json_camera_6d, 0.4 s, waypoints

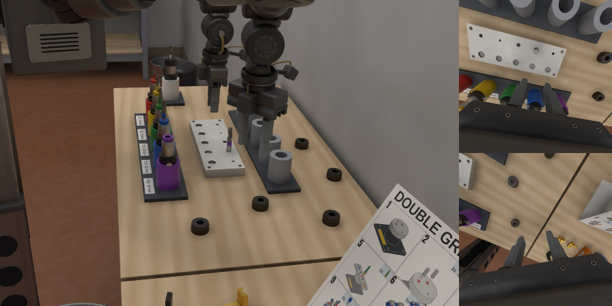R 48 -22 1055, -6 88 47, 79 33 -51, 43. L -45 -131 1423, -7 88 47, 21 47 -86, 34. Base. Camera 738, 6 -88 -47
{"right": {"position": [0.048, -0.022, 1.055], "rotation": [0.604, -0.348, 0.717, 0.795, 0.326, -0.512], "gripper": 0.043}, "left": {"position": [-0.045, -0.131, 1.423], "rotation": [0.976, -0.041, 0.213, 0.207, 0.475, -0.856], "gripper": 0.034}, "base": [0.000, 0.000, 0.000]}

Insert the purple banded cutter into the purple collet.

{"right": {"position": [0.048, -0.022, 1.054], "rotation": [0.604, -0.348, 0.717, 0.795, 0.326, -0.512], "gripper": 0.043}, "left": {"position": [0.004, -0.095, 1.467], "rotation": [0.977, -0.051, 0.208, 0.207, 0.477, -0.854], "gripper": 0.034}, "base": [0.000, 0.000, 0.000]}
